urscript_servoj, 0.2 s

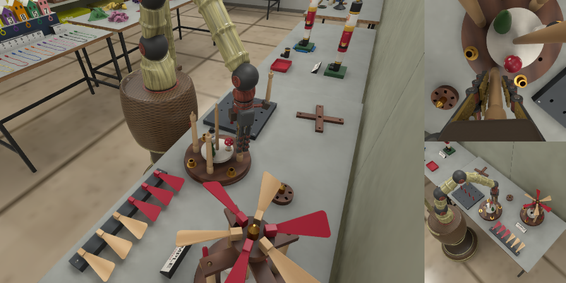R joints 21 16 33 90 0 42 116, 556 -195 94, 0 0 -100, -68 73 1, 27. Torso joints 194. Base. Camera 814 -846 726, -38 65 -66, 87 48 -3
servoj([0.3584, 0.2709, 0.5747, 1.5674, 0.0057, 0.7333, 2.0252])
rq_move(203)
set_torso([0.194])
set_base([0.000, 0.000, 0.0000])

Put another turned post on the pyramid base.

servoj([0.3600, 0.2683, 0.5763, 1.5697, 0.0057, 0.7290, 2.0236])
rq_move(185)
set_base([0.000, 0.000, 0.0002])
